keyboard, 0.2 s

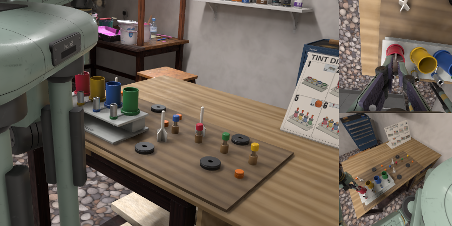R -288 296 1238, 0 100 0, 84 0 -54, 9. Base. Camera 498, 2 36 93, 100 -6 0

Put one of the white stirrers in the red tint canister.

> f18 x4
